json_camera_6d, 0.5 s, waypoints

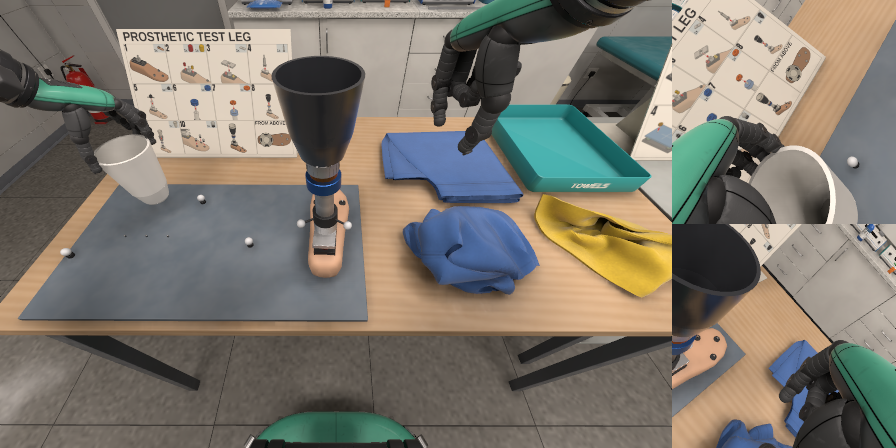R 129 -106 298, 0 64 77, -26 -74 62, 24, tips 15 20 124, 15 74 125, 6 44 74, -10 40 66, -22 39 59. L -385 -133 489, -1 64 77, -51 66 -55, 86, tips 15 5 124, 21 -96 125, 4 -95 125, -13 -91 121, -28 -92 108. Base. Head 0 42. Camera 1269, 0 -64 -77
{"right": {"position": [0.129, -0.106, 0.298], "rotation": [-0.965, 0.202, -0.167, -0.262, -0.740, 0.619], "gripper": 0.024, "thumb": [0.015, 0.020, 0.124], "index": [0.015, 0.074, 0.125], "middle": [0.006, 0.044, 0.074], "ring": [-0.010, 0.040, 0.066], "little": [-0.022, 0.039, 0.059]}, "left": {"position": [-0.385, -0.133, 0.489], "rotation": [0.859, 0.396, -0.324, -0.512, 0.658, -0.552], "gripper": 0.086, "thumb": [0.015, 0.005, 0.124], "index": [0.021, -0.096, 0.125], "middle": [0.004, -0.095, 0.125], "ring": [-0.013, -0.091, 0.121], "little": [-0.028, -0.092, 0.108]}, "base": [0.000, 0.000, 0.000], "head": [0.000, 0.732]}

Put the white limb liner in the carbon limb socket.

{"right": {"position": [0.130, -0.105, 0.298], "rotation": [-0.965, 0.201, -0.167, -0.261, -0.740, 0.620], "gripper": 0.025, "thumb": [0.015, 0.019, 0.124], "index": [0.014, 0.074, 0.126], "middle": [0.006, 0.043, 0.073], "ring": [-0.010, 0.041, 0.065], "little": [-0.021, 0.039, 0.059]}, "left": {"position": [-0.262, -0.195, 0.354], "rotation": [0.827, 0.433, -0.358, -0.562, 0.633, -0.533], "gripper": 0.071, "thumb": [0.015, -0.011, 0.126], "index": [0.021, -0.087, 0.126], "middle": [0.004, -0.091, 0.125], "ring": [-0.012, -0.089, 0.121], "little": [-0.028, -0.092, 0.108]}, "base": [0.000, 0.000, 0.000], "head": [0.000, 0.732]}
